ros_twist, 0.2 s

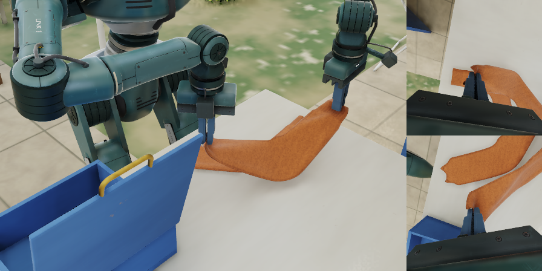R 364 -70 138, 1 0 -100, 71 71 0, 3. L 455 238 138, 0 0 -100, 20 -98 0, 3. Base. Camera 996 -594 768, -62 50 -61, 63 78 0

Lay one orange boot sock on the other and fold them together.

right_twist: {linear: {x: -0.105, y: 0.028, z: -0.064}, angular: {x: 0.00, y: 0.00, z: 0.00}}
right_gripper: {position: 0.000}
left_twist: {linear: {x: -0.103, y: 0.033, z: -0.066}, angular: {x: 0.00, y: 0.00, z: 0.00}}
left_gripper: {position: 0.002}
cmd_vel: {linear: {x: 0.000, y: 0.000}, angular: {z: 0.00}}
